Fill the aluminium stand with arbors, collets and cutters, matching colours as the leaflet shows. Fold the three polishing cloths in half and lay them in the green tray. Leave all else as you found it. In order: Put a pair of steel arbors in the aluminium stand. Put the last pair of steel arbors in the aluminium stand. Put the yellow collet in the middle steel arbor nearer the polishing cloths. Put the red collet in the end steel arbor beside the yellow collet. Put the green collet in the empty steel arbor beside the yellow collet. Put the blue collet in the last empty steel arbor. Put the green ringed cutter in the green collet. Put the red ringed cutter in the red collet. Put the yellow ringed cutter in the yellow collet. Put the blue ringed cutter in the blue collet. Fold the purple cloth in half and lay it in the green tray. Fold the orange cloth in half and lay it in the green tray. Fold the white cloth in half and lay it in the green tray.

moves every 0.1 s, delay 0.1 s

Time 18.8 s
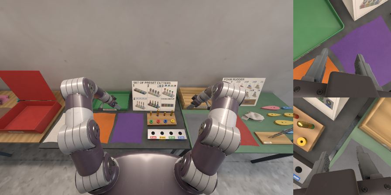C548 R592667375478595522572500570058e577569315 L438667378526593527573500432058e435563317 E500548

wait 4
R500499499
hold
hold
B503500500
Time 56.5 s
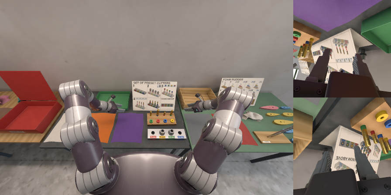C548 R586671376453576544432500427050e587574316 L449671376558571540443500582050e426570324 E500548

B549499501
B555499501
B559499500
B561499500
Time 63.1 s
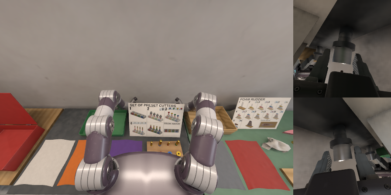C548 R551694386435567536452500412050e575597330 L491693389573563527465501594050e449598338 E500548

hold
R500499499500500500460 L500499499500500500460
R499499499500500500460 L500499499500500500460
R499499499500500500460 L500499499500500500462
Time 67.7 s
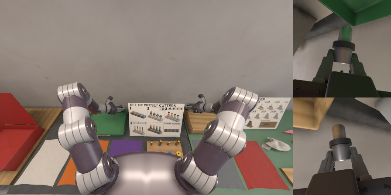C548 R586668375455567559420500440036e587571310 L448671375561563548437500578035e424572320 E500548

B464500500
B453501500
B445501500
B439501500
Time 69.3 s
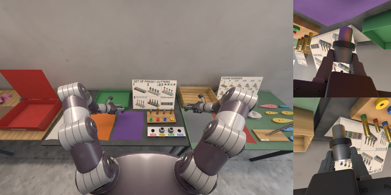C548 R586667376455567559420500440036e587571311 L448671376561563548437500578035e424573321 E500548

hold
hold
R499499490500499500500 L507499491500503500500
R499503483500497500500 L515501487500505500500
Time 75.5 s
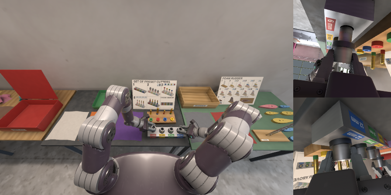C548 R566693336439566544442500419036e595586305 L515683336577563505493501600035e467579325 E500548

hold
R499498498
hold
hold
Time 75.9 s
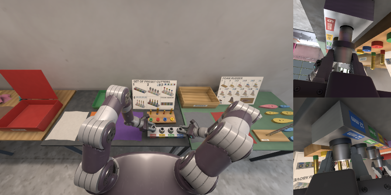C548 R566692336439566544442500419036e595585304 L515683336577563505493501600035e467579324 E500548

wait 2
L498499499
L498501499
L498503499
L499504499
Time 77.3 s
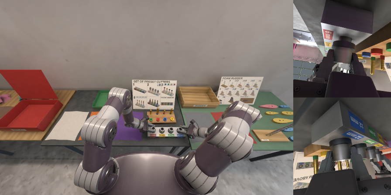C548 R566692336439566544441500419036e595585304 L515689335577563505493501600035e468584326 E500548

L499504499
L499504499
L499504499
L499504498
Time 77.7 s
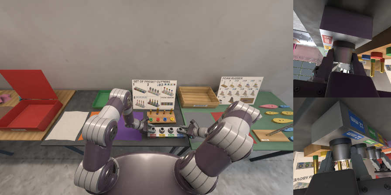C548 R566692336439566544441500419036e595585304 L515691335577563505494501600035e468586327 E500548

L499505498
L499498499
hold
hold
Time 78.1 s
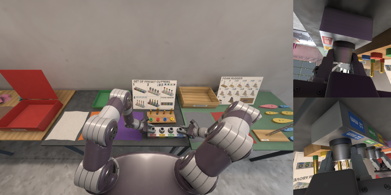C548 R566692336439566544442500419036e595585305 L515691336577563505493501600035e467587328 E500548

hold
hold
hold
R499499499500500500514 L499499499500500500514
hold
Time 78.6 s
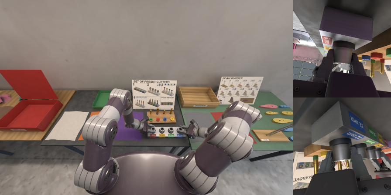C548 R566692336439566544441500419038e595585304 L515691336577563505493501600037e468587327 E500548

hold
hold
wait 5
R498499499
hold
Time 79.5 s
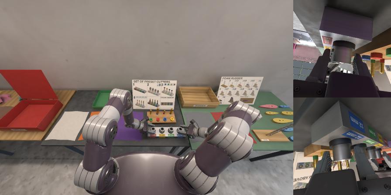C548 R566692336439566544441500419050e595585305 L515691336577563505493501600049e468587328 E500548

hold
hold
R503491496500500500503 L493489498500500500503
R506484494 L487480498
R507480494500500500495 L483476498501501500500
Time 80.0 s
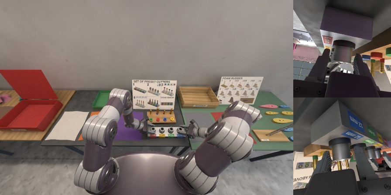C548 R566691335439566544441500419053e595584304 L514690335577563505493501600052e467585327 E500548

R506481495500499499500 L482477499503503501500
R506485497501496497500 L480480500506508503500
R504489498502494495500 L478484501509512505500
R503490500502492493500 L476488502511514507500
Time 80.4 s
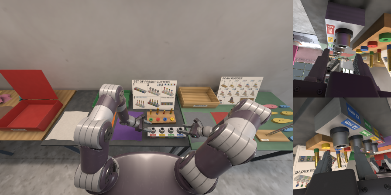C548 R569684334440567543443501418048e595577301 L507681336576565504499496600052e460575324 E500548

R502490501502490491500 L476491502512514507500
R501491502502489491500 L477493503511514506500
R501491503502489491500 L478494503511514507500
R502492505503490491500 L479494502511514507500
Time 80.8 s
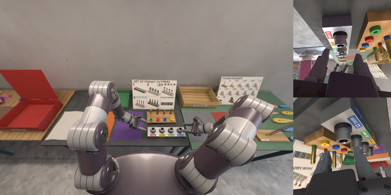C548 R571680334443573537456510411048e591571301 L497677337570571501519480596052e454569321 E500548

R501492507503489491500 L479493502512514507500
R500494507502489491500 L479494503512514507500
R499495506502490491500 L478494503511514507500
R500495506503490491500 L478494503511514507500
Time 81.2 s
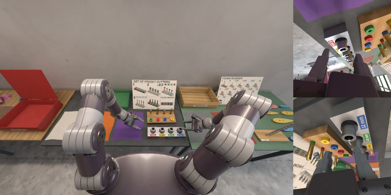C548 R572678337447579530473518406048e586566302 L488674338563578500541467585052e451564318 E500548

R500495506503490491500 L479494503511514507500
R500496506502490491500 L481494503511514507500
R500496505502490491500 L482495503511514507500
R500495506503489491500 L483496503511515506500
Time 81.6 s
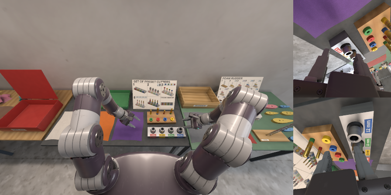C548 R572676340454585526490524403048e581563303 L480672340555583501560459569052e448560314 E500548

R499496506503489491500 L483496503510515506500
R499497506502490491500 L483497503508515506500
R499497506502490491500 L483497503507516506500
R498498506503490491500 L484497503507517505500
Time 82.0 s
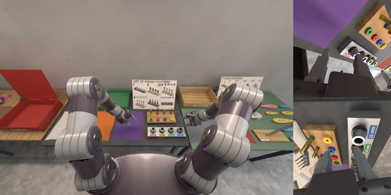C548 R572675343462590522509527404048e576561305 L473670341548588503577456547052e446557312 E500548

R498498505503489491500 L484497504506517505500
R498499504502489492500 L484498503506517505500
R497499505501489493500 L485499503507517505500
R496500505501488494500 L487499504507517506500
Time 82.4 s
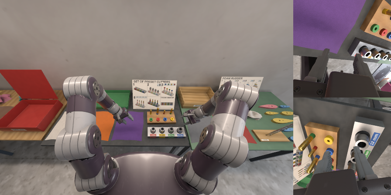C548 R572675345471594520528528408048e572559306 L466669343542591500589459521052e445557312 E500548

R496500505500487495500 L487498504506517506500
R496501504500487496500 L487498504506517505500
R495502503500487496500 L487499503506517505500
R495502504500486496500 L488499502507517505500
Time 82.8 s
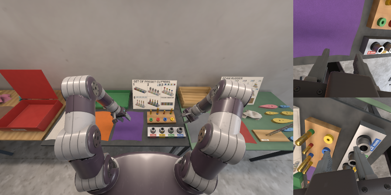C548 R570675348475596515546526415048e569559308 L460669345535594499593465494052e444556311 E500548

R494502504500486496500 L488498503507516505500
R494502504500487496500 L488498503507516506500
R493503504500487496500 L489499503506517506500
R493504504500487496500 L489500503505518505500
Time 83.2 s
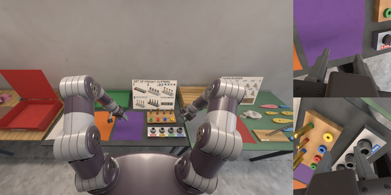C548 R568676350478597510564522427048e567561311 L455669347528596501591474468052e444555310 E500548

R494503505501487496500 L489499503504518504500
R494503505501487496500 L489499502503518504500
R494503504500487495500 L489499501502518504500
R494503504500486495500 L489499502502518504500
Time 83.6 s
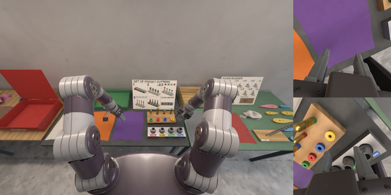C548 R565678352482598506579518441048e564562314 L450669349522598500580482443052e443555310 E500548

R494503505500487496500 L489499502502518504500
R494504504500487496500 L489499502502518504500
R494504504500487496500 L489499502502518504500
R494503505500487496500 L489500502502518504500
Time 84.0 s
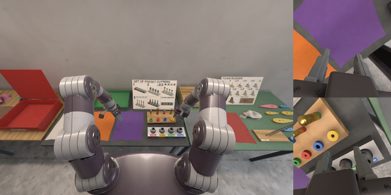C548 R563680354488599503590512458048e561564317 L446669350516599498562488423052e443556311 E500548

R494503505500487496500 L490500502502518504500
R493503505501486496500 L490499502502518504500
R493503505501486496500 L490499502502518504500
R494505505500487496500 L490499502502518504500
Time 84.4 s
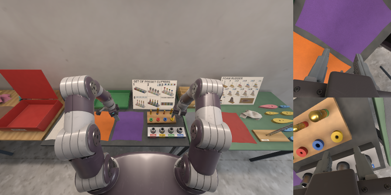C548 R560682357493600501597507477048e557566319 L441669351510599497540493408052e442557312 E500548

R494508507500488496500 L491499502503518504500
R496510507500490496500 L491499502503518504500
R497512506500493497500 L491499502502517504500
R499512505501496499500 L493499502501514503500
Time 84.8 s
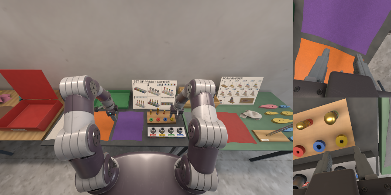C548 R558685360499600500600501495048e554569323 L437669353504600499514498401052e442557312 E500548

R500511504 L496500501501509502500
R500506501 L498499500501504501500
R500501500 L499499499
R500499499500500500500
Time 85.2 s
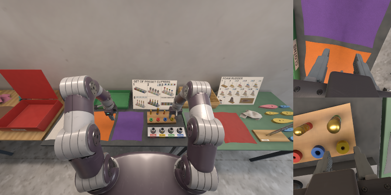C548 R558690362500600500600500499048e553573325 L435669353501600500499500400052e442557312 E500548

hold
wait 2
L501499499
R501499499 L502499499
hold
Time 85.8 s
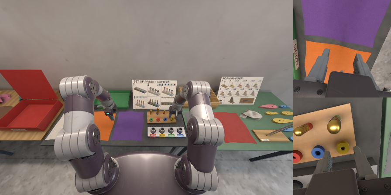C548 R558690362500600500600500499048e553573325 L435669353501600500499500400052e442557312 E500548

hold
hold
R500501499
R500503499
R500505499
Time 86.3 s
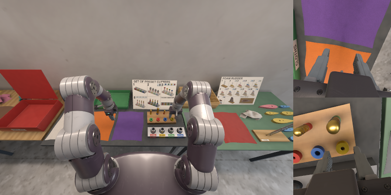C548 R558690362500600500600500499048e553573325 L436669353501600500499500400052e442557312 E500548

R501505498
R501505498
R500504499
R500504499
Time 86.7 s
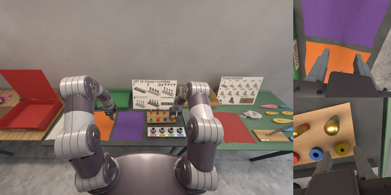C548 R558693362500600500600500499048e554575326 L435669353501600500499500400052e442557312 E500548

R500505499
R500505499
R500505499
R500505499
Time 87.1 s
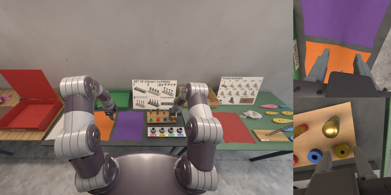C548 R558695362500600500600500499048e554577327 L435669353501600500499500400052e442557312 E500548

R500505499
R500504499
R500504499
R500505499
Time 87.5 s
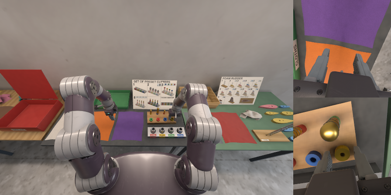C548 R558698362500600500600500499048e554579328 L435669353501600500499500400052e442557312 E500548

R500505499
R500503499
R500501499
hold
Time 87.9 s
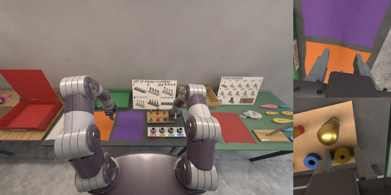C548 R558700362500600500600500499048e554581329 L435669353501600500499500400052e442557312 E500548

hold
R501499499500500500460
R501499499500500500460
R500499499500500500464
hold
